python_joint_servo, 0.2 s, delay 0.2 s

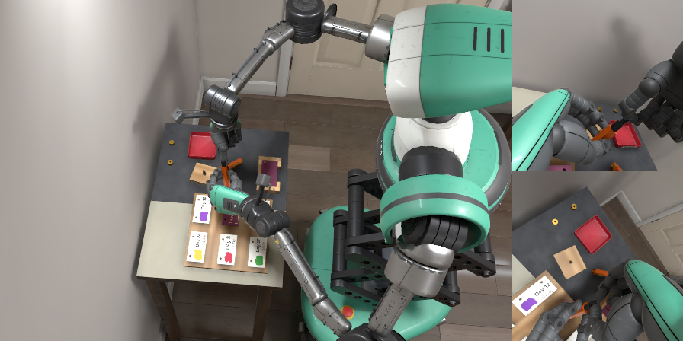R joints 95 26 -86 92 82 -99 139, 502 -27 850, -20 46 -86, 22 -84 -50, 0, tips 18 35 107, 19 56 109, 7 44 74, -10 40 66, -22 39 59. L joints 28 44 -45 121 18 -31 99, 498 1 820, 15 -87 -46, -98 -17 0, 10, tips 17 -32 126, 24 -58 126, 5 -56 126, -10 -43 57, -21 -39 54. Torso joints 182. Base. Camera 381 687 1988, 3 -52 -85, -99 -11 4
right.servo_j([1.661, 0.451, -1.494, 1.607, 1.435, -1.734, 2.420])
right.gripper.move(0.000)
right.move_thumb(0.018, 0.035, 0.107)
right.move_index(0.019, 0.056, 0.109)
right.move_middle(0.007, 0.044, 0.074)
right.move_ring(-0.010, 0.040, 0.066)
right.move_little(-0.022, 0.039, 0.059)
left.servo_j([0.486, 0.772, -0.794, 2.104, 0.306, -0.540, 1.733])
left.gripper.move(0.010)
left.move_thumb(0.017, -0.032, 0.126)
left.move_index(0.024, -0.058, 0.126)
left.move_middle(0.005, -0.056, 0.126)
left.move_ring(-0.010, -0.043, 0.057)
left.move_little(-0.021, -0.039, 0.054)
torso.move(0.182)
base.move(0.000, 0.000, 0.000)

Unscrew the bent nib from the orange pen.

right.servo_j([1.603, 0.716, -1.502, 1.936, 1.145, -1.304, 1.839])
right.move_thumb(0.019, 0.046, 0.101)
right.move_index(0.021, 0.044, 0.102)
right.move_middle(0.007, 0.044, 0.069)
right.move_ring(-0.010, 0.040, 0.062)
right.move_little(-0.021, 0.039, 0.056)
left.servo_j([0.487, 0.772, -0.794, 2.104, 0.306, -0.541, 1.733])
left.gripper.move(0.000)
left.move_thumb(0.017, -0.056, 0.117)
left.move_index(0.021, -0.047, 0.122)
left.move_middle(0.005, -0.044, 0.119)
left.move_ring(-0.010, -0.042, 0.057)
